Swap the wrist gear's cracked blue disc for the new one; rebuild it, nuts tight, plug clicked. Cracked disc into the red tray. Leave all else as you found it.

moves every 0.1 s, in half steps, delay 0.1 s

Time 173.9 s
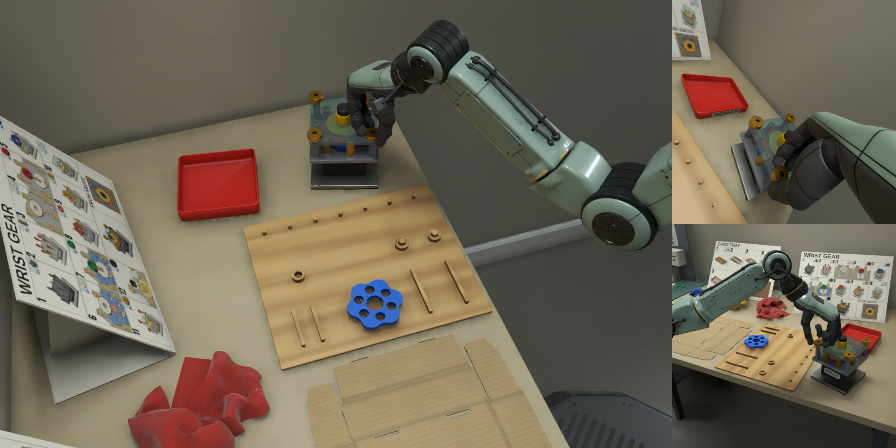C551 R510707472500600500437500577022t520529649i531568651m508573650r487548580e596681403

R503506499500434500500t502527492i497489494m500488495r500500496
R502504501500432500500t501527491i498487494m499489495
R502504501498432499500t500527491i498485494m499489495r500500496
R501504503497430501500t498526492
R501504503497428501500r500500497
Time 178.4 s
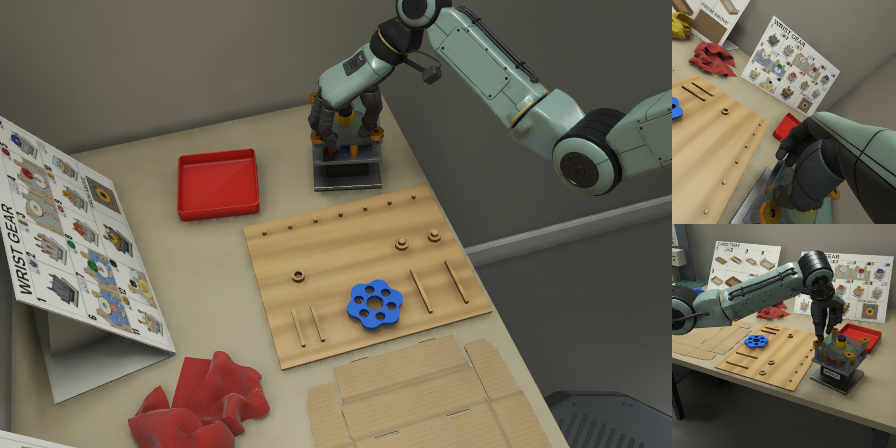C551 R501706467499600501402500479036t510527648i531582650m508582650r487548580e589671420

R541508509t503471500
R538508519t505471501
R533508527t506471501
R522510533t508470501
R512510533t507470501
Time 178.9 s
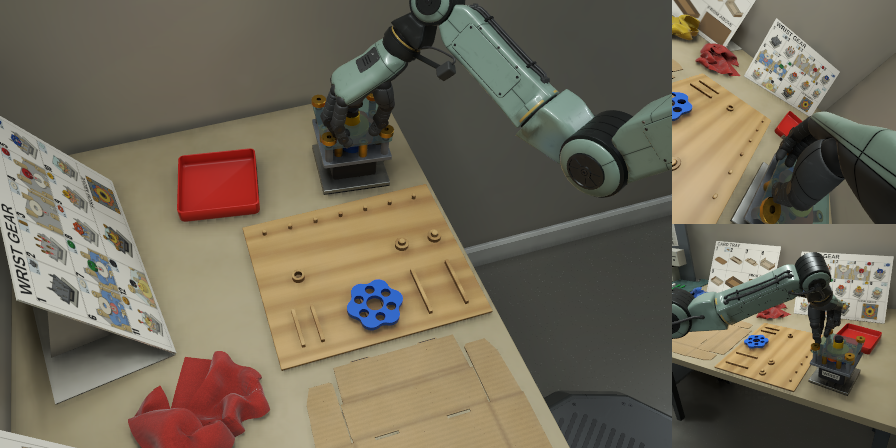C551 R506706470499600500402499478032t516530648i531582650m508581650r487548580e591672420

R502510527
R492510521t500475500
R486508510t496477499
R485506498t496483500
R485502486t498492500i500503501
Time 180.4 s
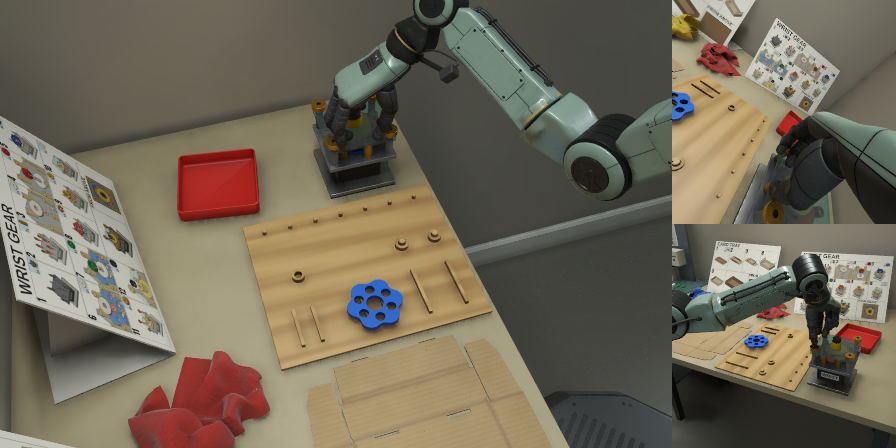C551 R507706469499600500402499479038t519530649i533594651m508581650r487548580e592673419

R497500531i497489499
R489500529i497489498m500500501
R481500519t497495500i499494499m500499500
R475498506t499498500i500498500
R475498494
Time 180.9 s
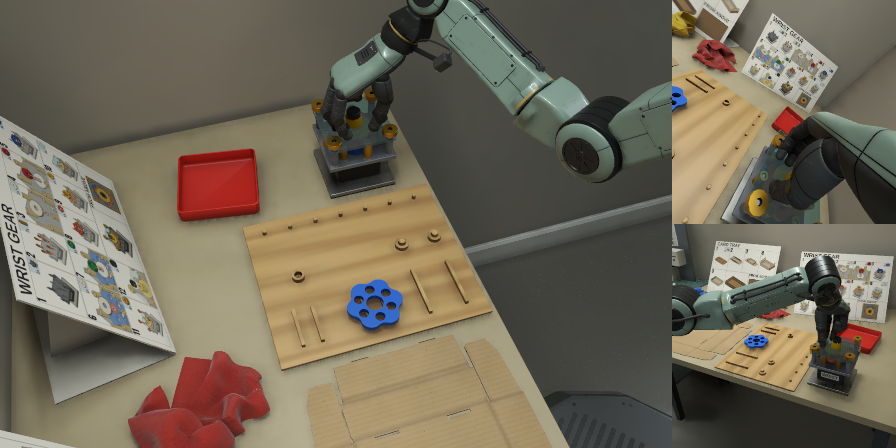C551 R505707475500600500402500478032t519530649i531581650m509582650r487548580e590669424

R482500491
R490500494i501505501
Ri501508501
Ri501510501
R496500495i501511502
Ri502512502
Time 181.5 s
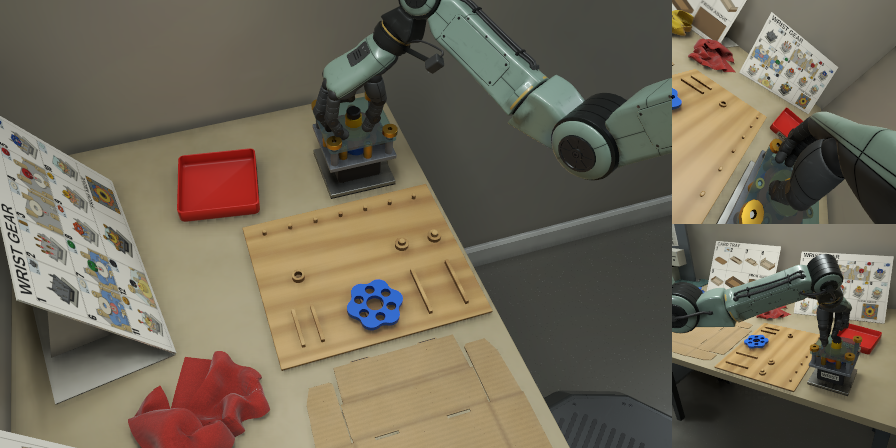C551 R503707474500600500402500478029t519530649i530575648m509581650r487548580e588668424

R495500497i502514503
R491494499i502515503
R488486504i502516503
R502482501i503515502
R523478493i503516502
R540488485
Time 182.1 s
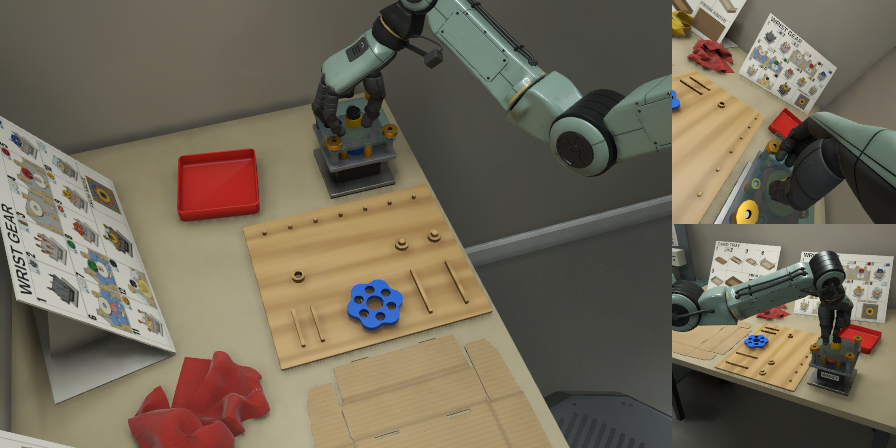C551 R502704475500600500402500478033t519530649i531582650m509581650r487548580e587667425

R546500486i500500501
R534510491i498491499
R514518497i498490499
R500520500t501500500
R498524499498502499500i500497499
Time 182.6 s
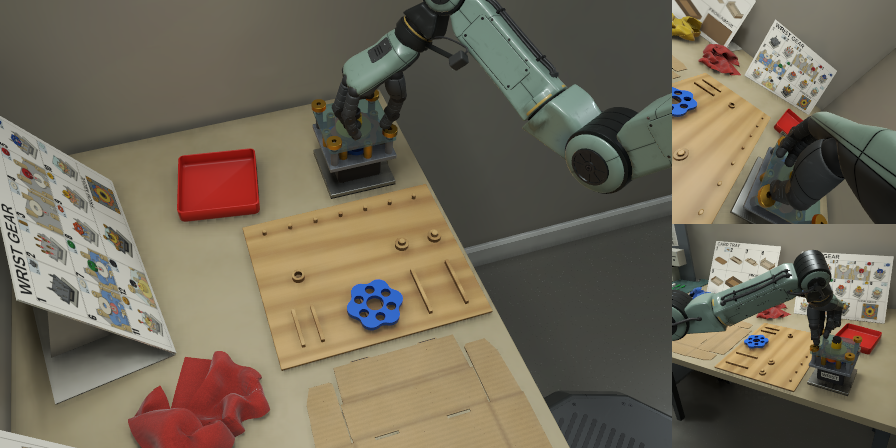C551 R511703472500600500402500478032t519532648i531585650m509581650r487548580e593672422

R500526500498524499500
R500526500500554500500t501499501i500499500
R499526497499570502500
R499526494498572503500t504497502
R500526493499572502500t508497502
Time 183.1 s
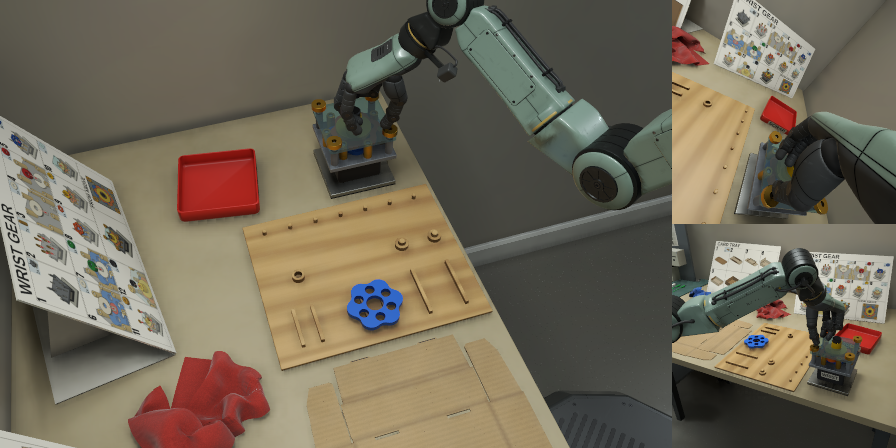C551 R511704473501600501401501512030t514532647i531582650m509581650r487548580e596676415

R500526493499570502500t511496503
R502526497499570502500t513496503
R503526502497572501500t514496502m497501501
R506524509498574499500
R512522515498574496500t500501499m495501501
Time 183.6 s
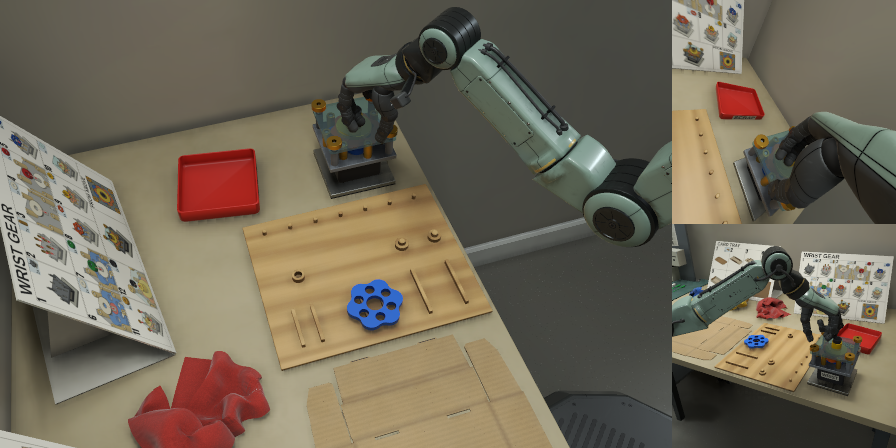C551 R509704470498600501427498569033t521529650i531582650m511581649r487548580e597681404

R517524518496578495500t496501499
R511520516494576499500t496501499m497506503
R500504507497554498500m500501501
R496502500499524497500i500508501m501500500
Ri500510501m502500499
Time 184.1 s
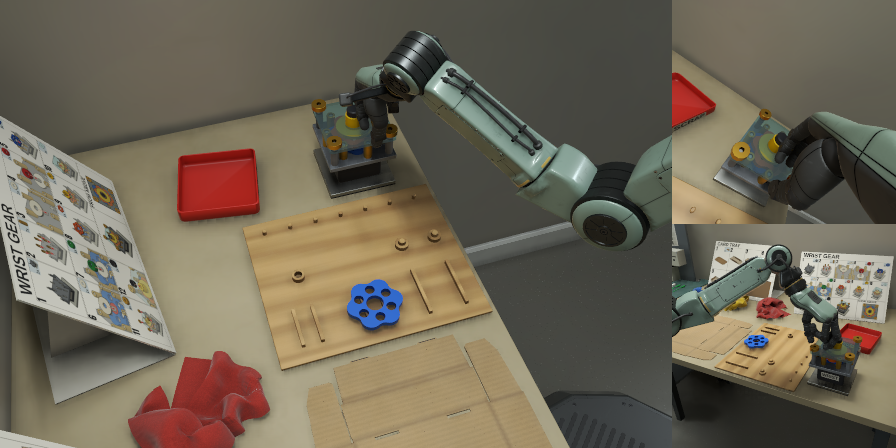C551 R511707472499600500481500598029t520530649i530575649m506582651r487548580e591679401

R498502503i501510501m501500499
Rt500501500i501507502m501499500
Rt500504500i501500501m500495500
Rt500505500i501499501
Rt499505500i501497500m500495500
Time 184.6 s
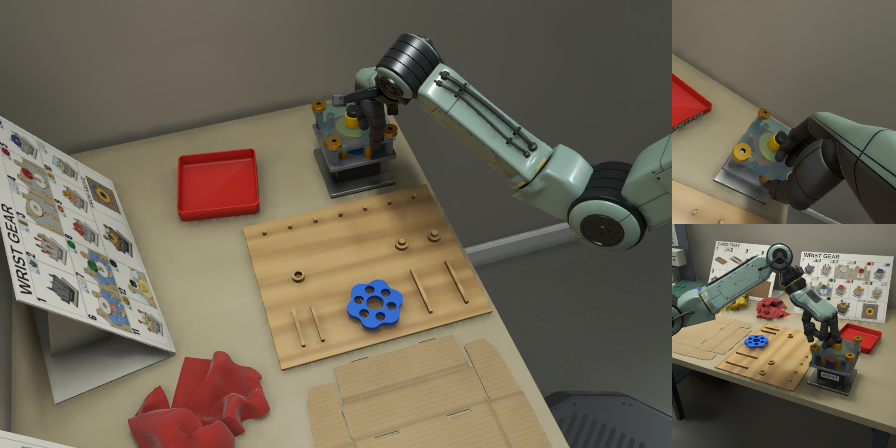C551 R511707472500600501484499599028t520531649i530577650m508581650r487548580e590679401

Rt499504500i500497500m500495500
R499500502t500504500i500497500m500495500
Rt500504500i500497501m500495500
Rt500504500i500497501m500495500
Rt500504500i500496500m500495500
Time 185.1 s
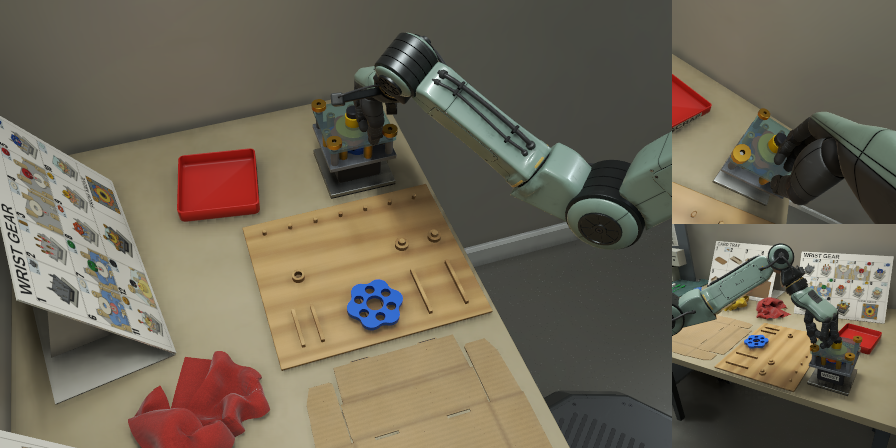C551 R511707472500600500484500599014t520538649i531572650m508572650r487548580e590678402

Rt500504500i500494500m500495500
Rt500504500i500494500m500495500
Rt500504500i500494500m500495500
Rt500504500m500496500
R500500500500478500500t500504500m500497500
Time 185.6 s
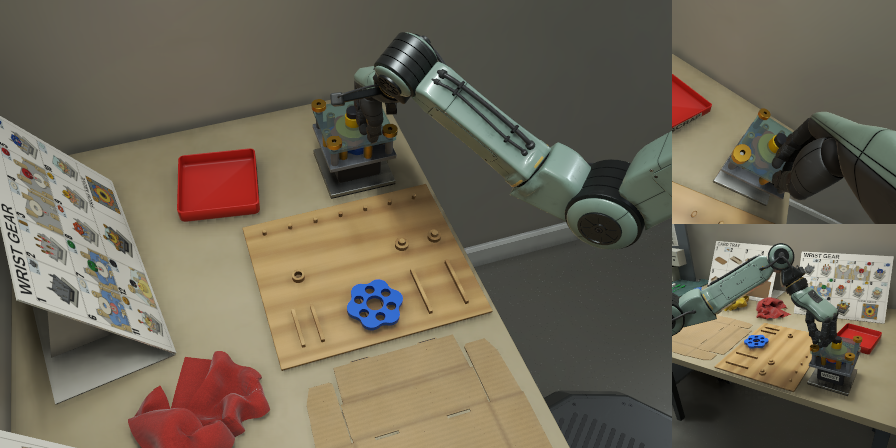C551 R511707472500600500484500599001t520544649i531564650m508565650r487548580e590678402

R500500500500446500500t500505500
R502500501500432500500t500503499i500498499m500498499
R502500501499430502500t501511496i499494498m499494497r500500497
R502500501499428502500t502519492i497490496m499490495r500500496
R500502500499430502500t503524490i497488495m499489494
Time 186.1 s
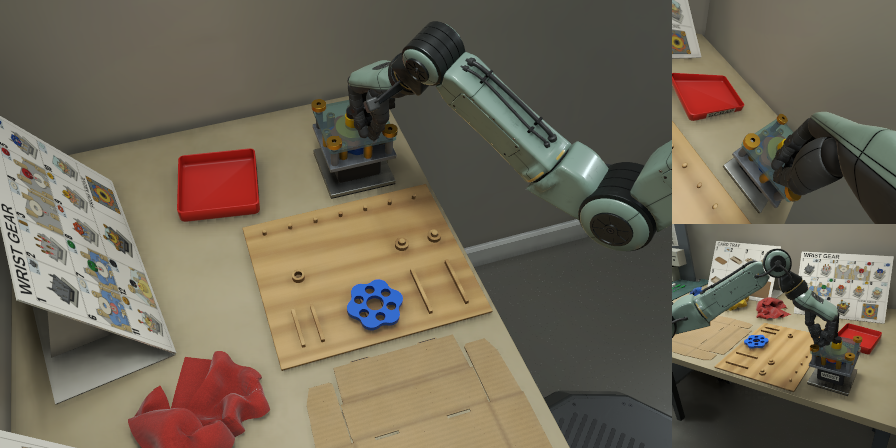C551 R511707472501600500442500581000t520549648i531561650m508561650r487548579e596681403

R500502500499430502500i497489495r500500496
R502500501499430502500
R502498501499428502500r500500497
R500500500499426502500r500501497
R500500500498424499500r500501497
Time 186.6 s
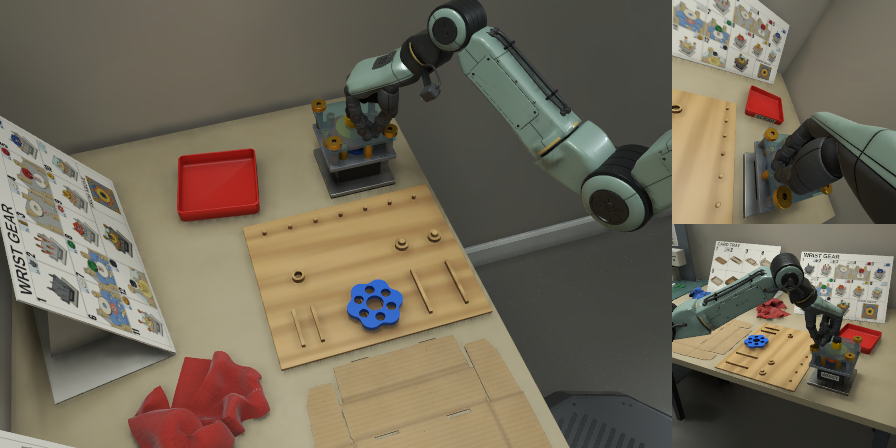C551 R511707472500600501404500526000t520552647i531560649m509559649r487548573e598679411

R500500500498422499500r500501497
R500500500497422501500r500501497
R502500501497420501500
R502498501500420500500r500501498
R500498500500424500500r499502499
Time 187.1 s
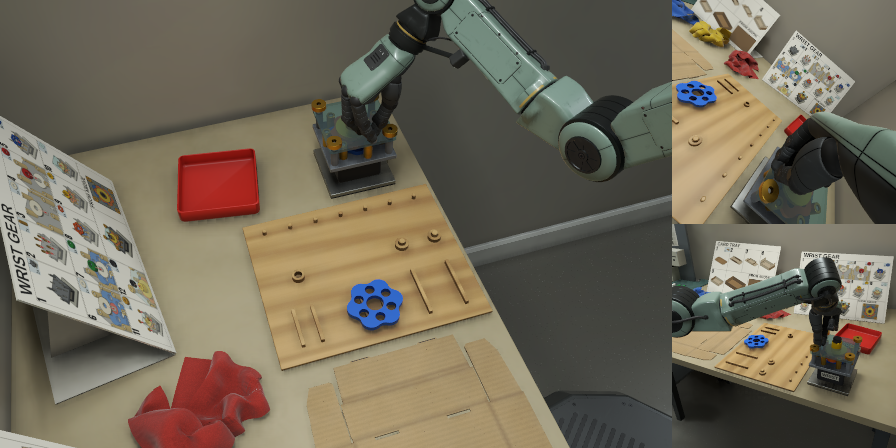C551 R511707472500600500411500454000t520552647i531560649m509559649r487550569e590668426

R498498499498430499500
R498498499498434499500
R500498500498438499500
R502498501498446499500
R500498500500454500500
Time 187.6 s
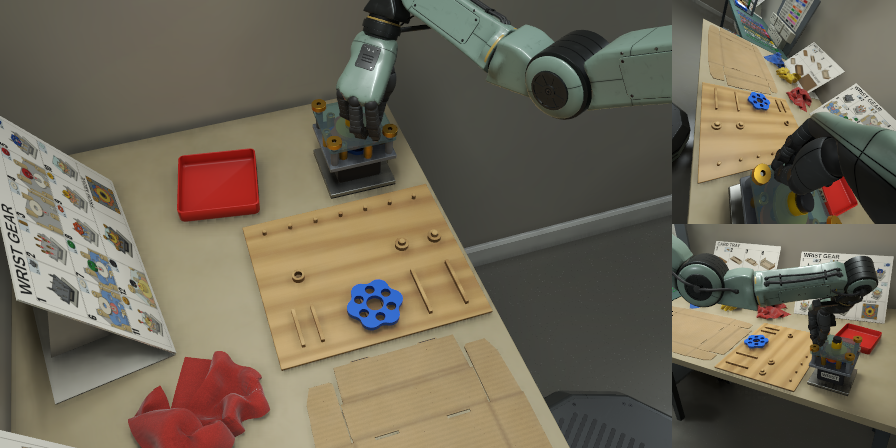C551 R511707472500600500458500409000t520552647i531560649m509559649r486552568e576649439

R498498499500460500500
R500498500501474498500
hold
hold
hold
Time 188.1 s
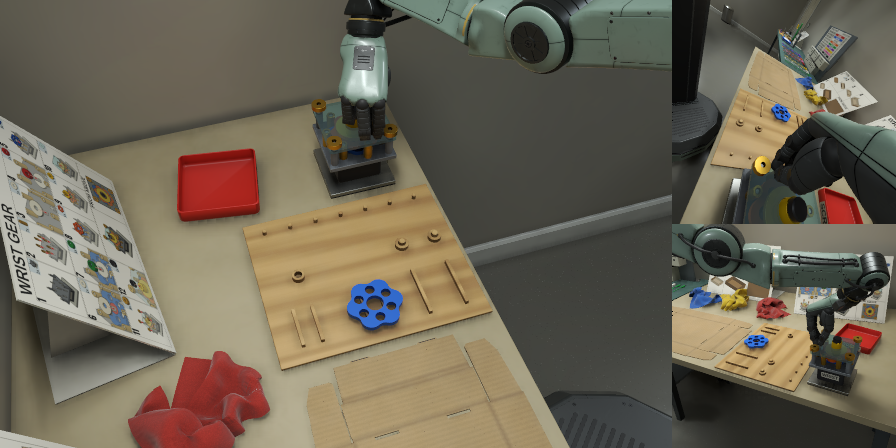C551 R511707472500600500487500401000t520552647i531560649m509559649r486552568e568635443

R500502500500500500500
R498506499
R500506500
R500506500
hold
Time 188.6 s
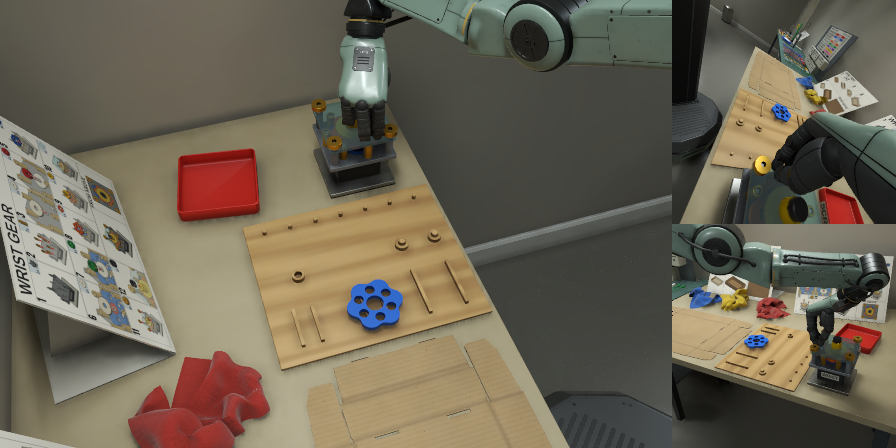C551 R511707472500600500487500401000t520552647i531560649m509559649r486552568e568634443

R500508500
hold
hold
hold
R500490500t502518493i498493497m499494496r500499501
R500474500500502500500t501502498i499505500m500506499r501498505
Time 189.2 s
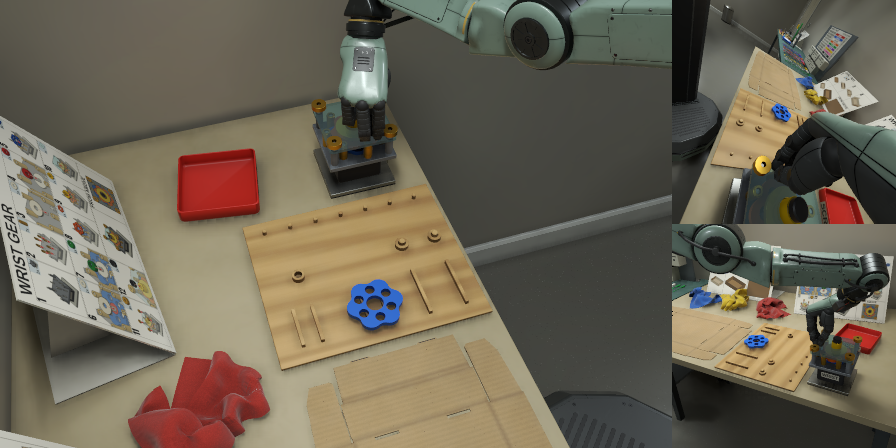C551 R511707472500600500487500401000t520552647i531560649m509560649r486552568e568634443

R502470501500516500500t500484501i500518501m500519501r500500507
R504476500500530500500t499476502i501520501m500520501r501498510
R506484499500536500500t499478502i500517500m500517501r500498508
R504492500500538500500
R503498502499538502500
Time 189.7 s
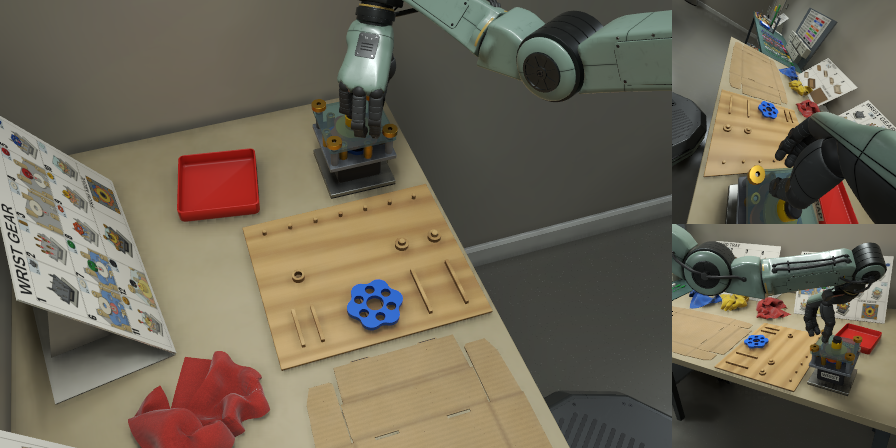C551 R511701472500600500466501406032t519530649i531582650m509582649r487549579e574645440

R504498500499538502500
R504498500500538500500
R504498500500538500500
R504498500500538500500
R503500499500538500500
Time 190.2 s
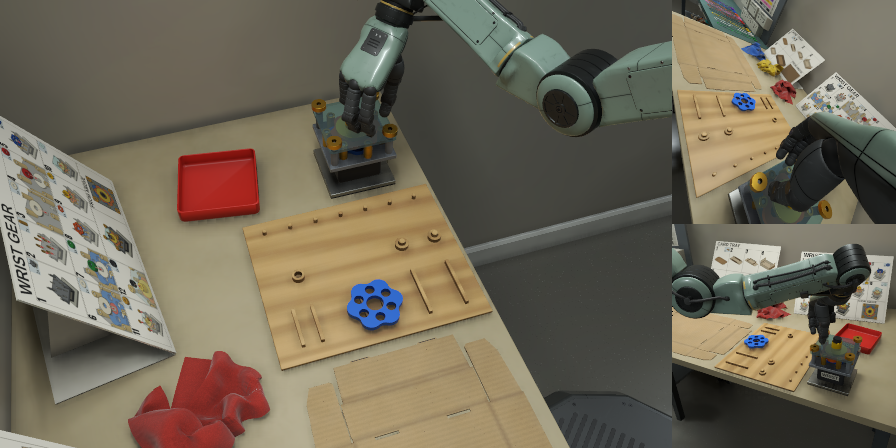C551 R512700473500600500434500425036t519528649i530583650m509583649r486548580e582657435

R503500499499538502500
R504500500499536502500
R504500500500536500500
R504500500500538500500
R504500500500538500500
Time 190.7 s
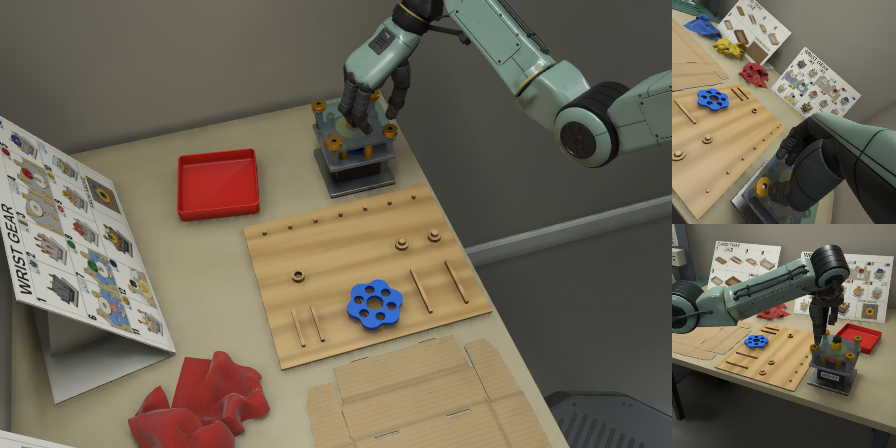C551 R513700473500600500412500453036t519528649i530583650m509583649r486548580e589666429

R504500500500538500500
R503500499500536500500
R503500499500536500500
R503500499502538501500
R504500500502538501500
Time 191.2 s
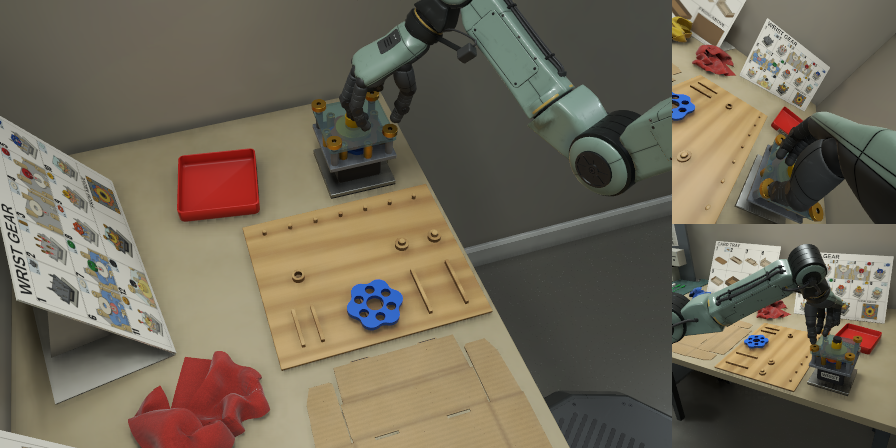C551 R514700473500600499401500488036t519528649i530583650m509583649r486548580e595673421

R504500500501536498500
R503500499501536498500
R503500499500538500500
R504500500500538500500
R503500499500538500500
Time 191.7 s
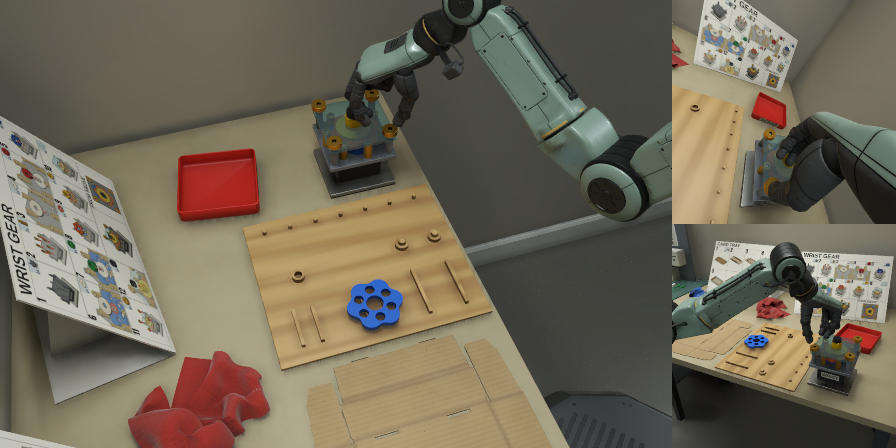C551 R515700473500600499403500525036t519528649i530583650m509583649r486548580e598678414

R503500499500536500500
R504500500503536499500
R504500500503538499500
R503500499500538500500
R503500499500536500500
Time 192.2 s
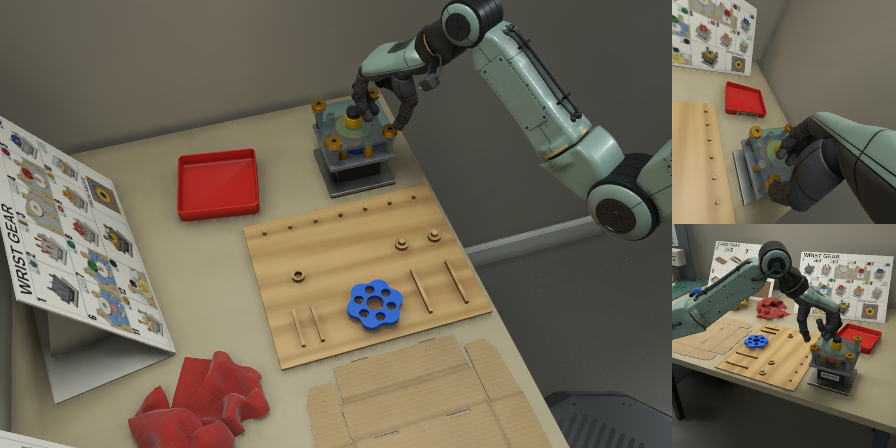C551 R516700473500600500418500558036t519528649i530583650m509583649r486548580e600681407

R503502502501536498500
R502500501501538498500
R503500499500538500500
R504500500500538500500
R504500500501536498500
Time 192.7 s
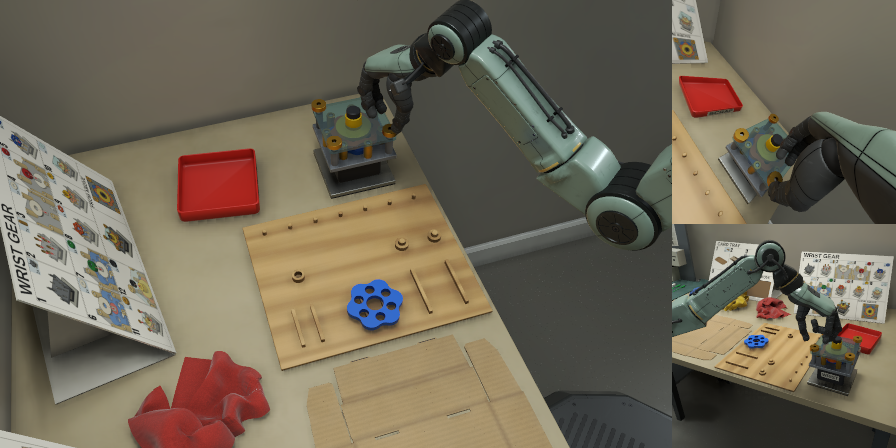C551 R518700473500600500445500583036t519528649i530583650m509583649r486548580e599682404

R503498499501536498500
R503500499500538500500
R502500501500538500500
R503500499501534498500
R503500499501528498500
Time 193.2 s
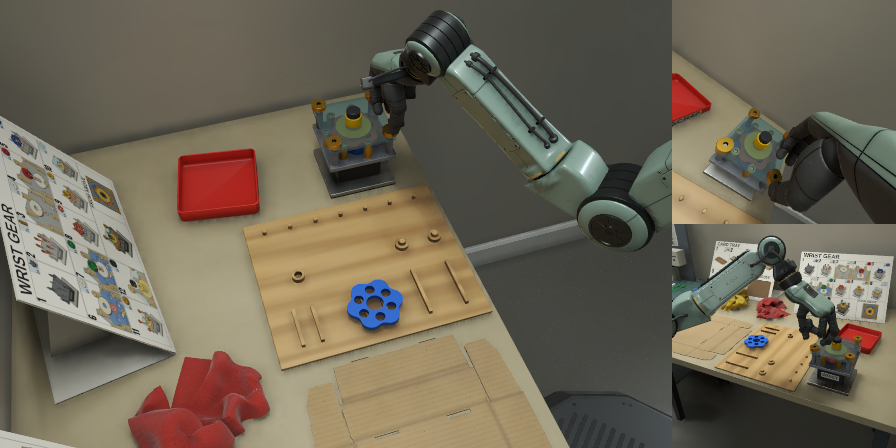C551 R518700473499600500478500597036t519528649i530583650m509583649r486548580e595680402

R502500501500520500500
R502500501500512500500
hold
hold
hold
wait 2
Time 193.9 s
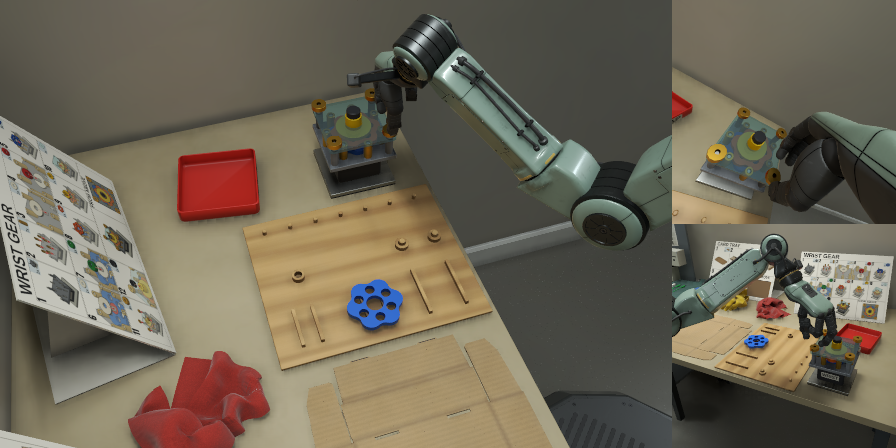C551 R519700474500600500491500600036t519528649i530583650m509583649r486548580e592679402

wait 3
R502518501
R503536502
R502534501
R499520502500500500500
R500510500
hold
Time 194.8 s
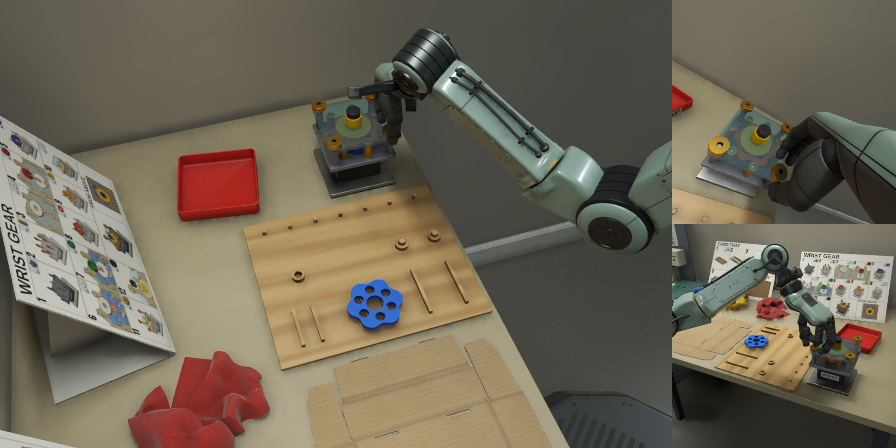C551 R519706474500600500491500600036t519528649i530583650m509583649r486548580e594680401

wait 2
Rt500502500i500499500m500499500
Rt500504499
Rt501509499i500497500m499497500r500500498
Rt500501500i500501500m500501500r501500500
R502500504t500504500i500498500m500498500r500500499
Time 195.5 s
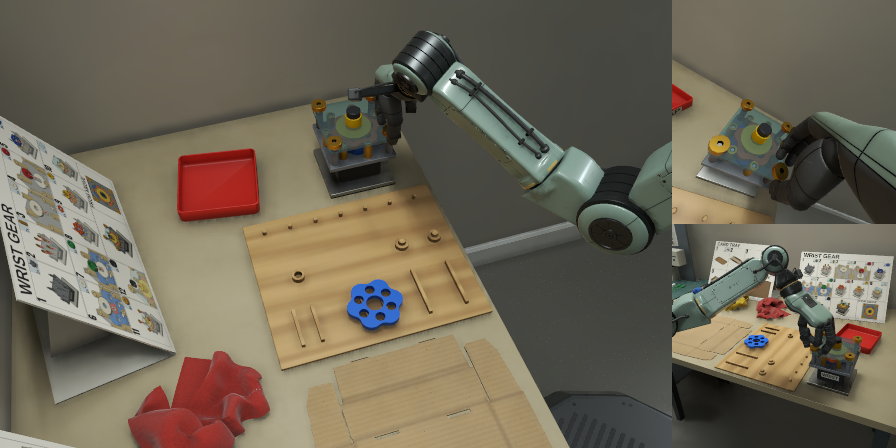C551 R519707474500600500491500600030t520532648i530582650m508582649r486548580e594681401

R513498513t500496500i501500500m500500501r500500501
R523498524t500497500
R518500532i500501500
R508500533
R496500533
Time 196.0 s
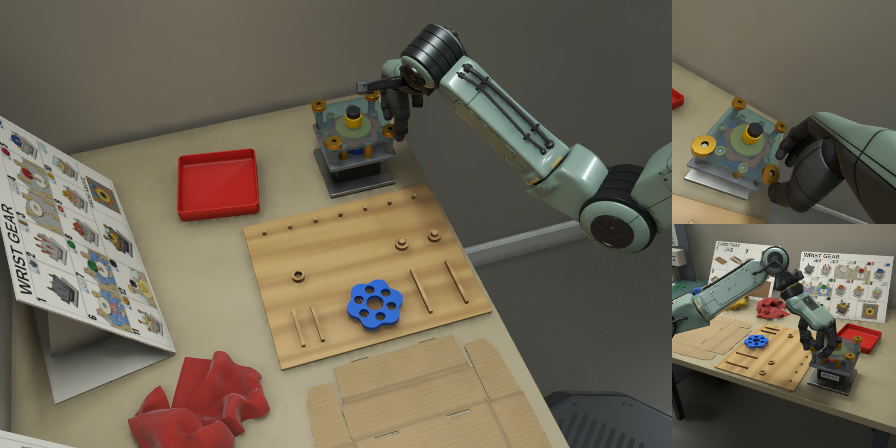C551 R523707478500600500491500600036t519527649i531581650m508582650r487548580e595681402

R485498528t502506500
R476498520t504507500
R469498512t507507500
R465500499t509505500
R466500486t511501500
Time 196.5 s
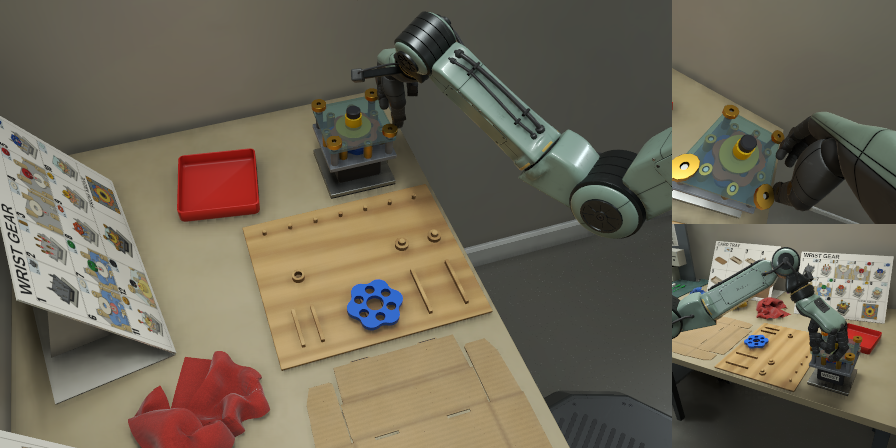C551 R520706485500600500491500600030t513532648i531582650m508582650r487548580e592678406

R476502474t508496501
R487502468t505494501
R501500468t501492502
R512498472t498492501
R522500480t495492501
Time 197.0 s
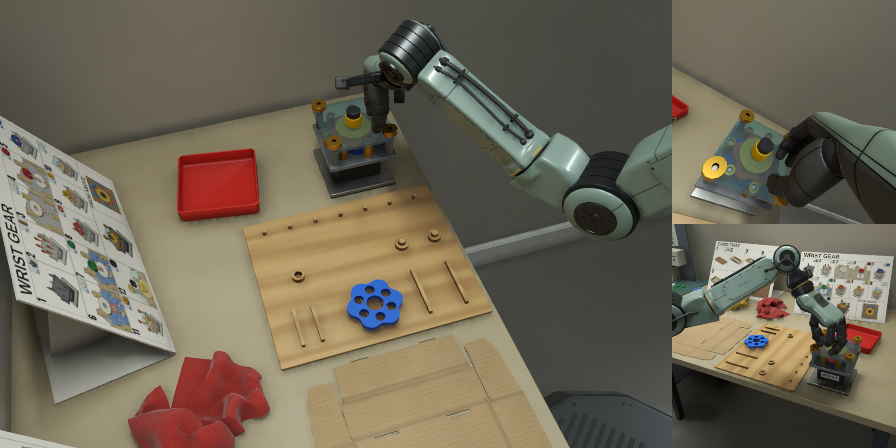C551 R515706479500600500491500600027t527535648i531582650m508582650r487548580e590678404

R525502490t494495501
R529500502
R528500512t494501500
R520500522t495504499
R510498525t496506499
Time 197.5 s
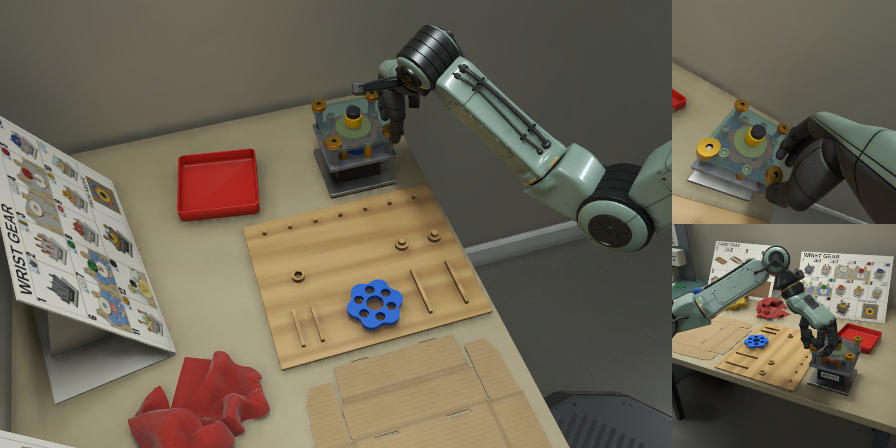C551 R521706477500600500491500600039t521524650i531582650m508582650r487548580e595681402

R503498518t499506499
Rt502506499
Rt503505499
Rt504505499
Rt504505499
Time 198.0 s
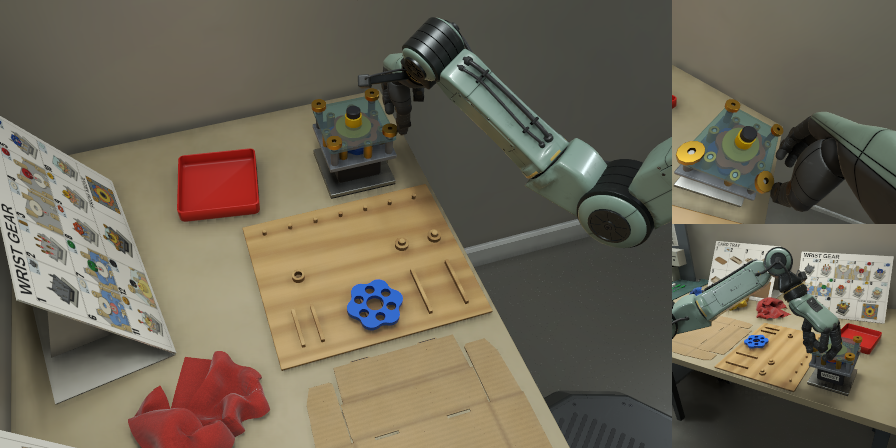C551 R523706481500600500491500600034t516529649i531582650m508582650r487548580e595680404

Rt505504500
Rt505504500
R497500501t506504500
Rt506504500
Rt506504500
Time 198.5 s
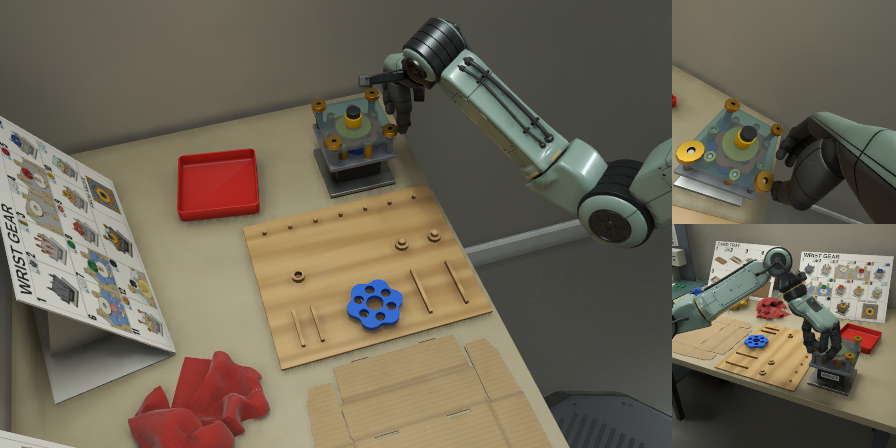C551 R523706481500600500491500600032t517531648i531582650m508582650r487548580e595680403

Rt507503500
R493500507
R487500518
R478500520t507502500
R470502514t508502500
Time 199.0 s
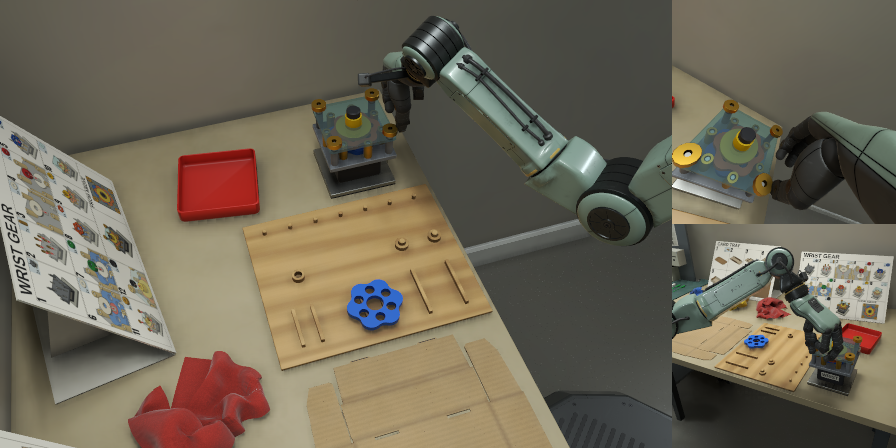C551 R523706482500600500490500600031t517532649i531582650m508582650r487548580e594680405

R466502502t509500500
R467502489t508497501
R475502480t504494501
R485500472t501493501
R496500472t498494501
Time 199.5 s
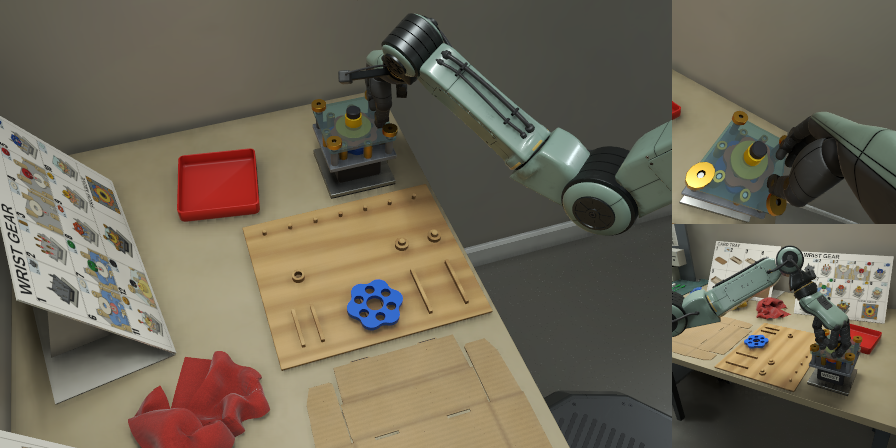C551 R515706483500600500491500600028t526535648i531582650m508582650r487548580e589677406

R507500474t496495500
R518500478t495497500
R526500485t494499500
R528500496t494500500
R530500509t493502500
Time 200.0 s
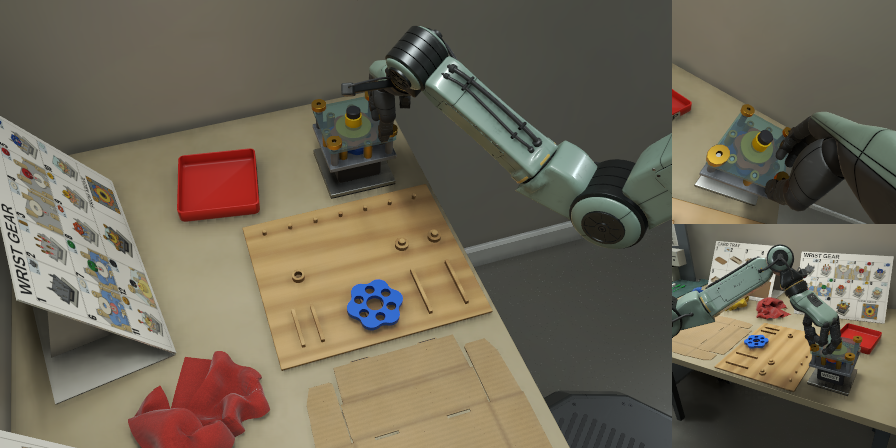C551 R517706476500600500491500600035t524528649i531582650m508582650r487548580e592679402

R525500520t494504499
R515498528t496506499
R503500530t499506499
R489500529
R482498522t503505500
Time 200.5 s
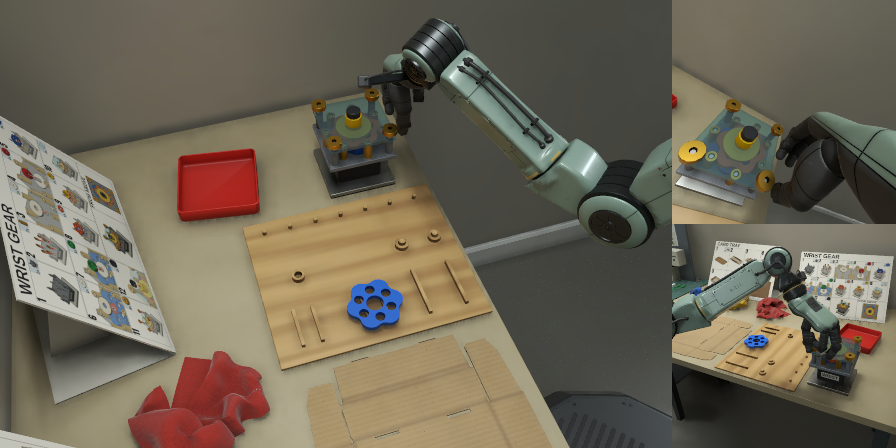C551 R523706481500600500491500600034t514529649i531582650m508582650r487548580e595680404

R474498515t506505500
R469500504t508504500
R468500492t509500500
R475502480t508497501
R483502471t506494502
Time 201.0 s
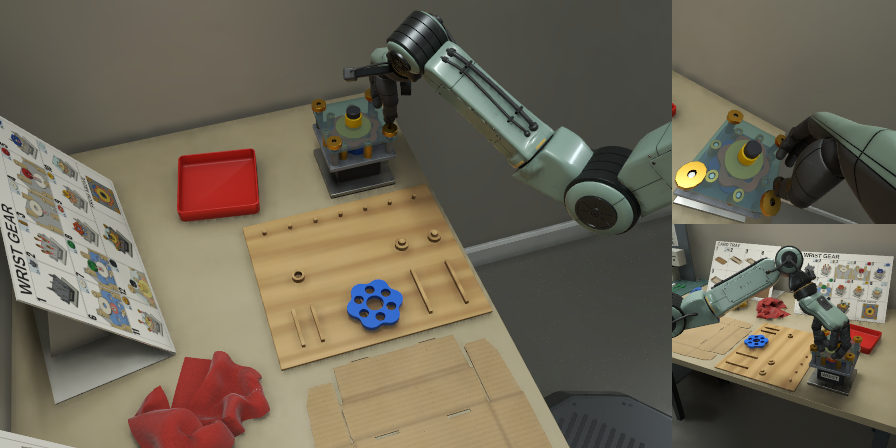C551 R517706484500600500491500600025t518538647i531582650m508582650r487548580e590677407

R496502469t503492502
R507502469t500489502
R519502474t497489502
R528502482t495490501
R531500496t494495500
